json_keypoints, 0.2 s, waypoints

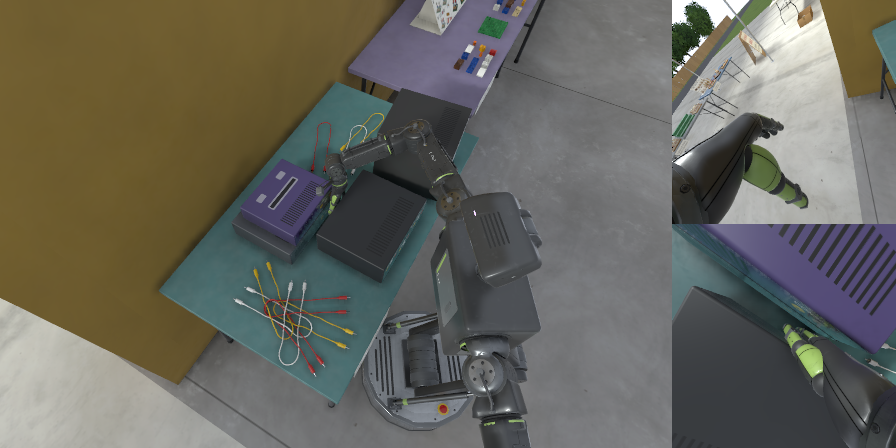R 322 -435 99, -63 44 -64, 52 -38 -77, 30, tips 55 104 75, 27 144 97, 4 153 102, -17 145 98, -40 121 88. L 389 543 439, 0 0 -100, -100 0 0, 96, tips 15 12 123, 21 -106 124, 4 -106 125, -13 -107 122, -28 -104 102. Base. Camera 379 384 1391, 0 -51 -86, -100 0 0
{"right": {"points": [397.4, -488.2, 175.9, 309.0, -425.8, 118.4, 334.8, -444.5, 80.1], "thumb": [55.3, 103.6, 74.8], "index": [26.7, 143.7, 96.9], "middle": [4.1, 153.3, 102.2], "ring": [-17.4, 144.6, 98.0], "little": [-39.7, 120.9, 87.8]}, "left": {"points": [388.6, 542.8, 559.5, 330.5, 542.7, 439.5, 446.5, 542.7, 439.4], "thumb": [15.0, 12.0, 123.1], "index": [21.1, -105.6, 124.2], "middle": [4.0, -106.2, 125.3], "ring": [-12.6, -106.9, 121.5], "little": [-28.1, -104.4, 102.2]}, "base": [0.0, 0.0, 0.000]}

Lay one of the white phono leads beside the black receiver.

{"right": {"points": [395.8, -487.6, 176.4, 307.4, -425.1, 118.8, 333.3, -444.0, 80.3], "thumb": [55.8, 103.7, 74.5], "index": [27.0, 144.2, 96.1], "middle": [4.0, 153.4, 102.0], "ring": [-17.3, 144.7, 97.8], "little": [-40.2, 122.9, 85.2]}, "left": {"points": [388.4, 542.8, 559.5, 330.4, 542.7, 439.5, 446.4, 542.7, 439.5]}, "base": [0.0, -0.1, 0.000]}
